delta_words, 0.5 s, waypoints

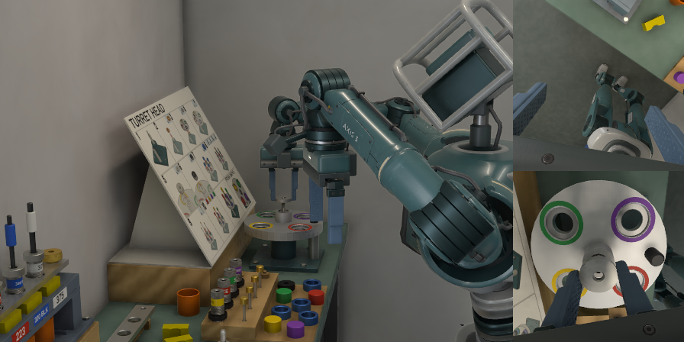R 60 522 1952, 0 100 1, 100 0 0, 39. L 102 377 1234, 0 100 0, -16 0 99, 110. Base. Camera 1670, 0 23 97, 100 1 0

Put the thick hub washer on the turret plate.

R down 25 tipaway 0 close 8 L right 0
